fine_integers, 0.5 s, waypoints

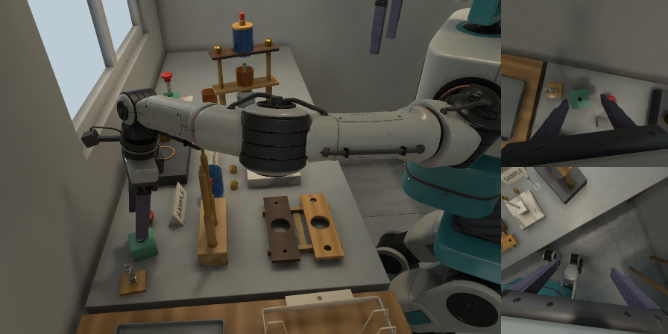R 306 -211 288, 0 0 -100, 0 -100 0, 128. L 569 491 80, 12 18 -98, 83 -55 0, 78. Base. Camera 37 827 636, 46 -66 -60, -84 -55 -4
30626,-21125,28835,-31392,5,-7,12800,56901,49086,7967,-26625,-14275,-2976,7844,0,0,0

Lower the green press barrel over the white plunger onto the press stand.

30623,-21138,28838,-31401,5,-10,12800,55875,50779,7163,-26501,-14610,-2814,7844,-25,-1,4
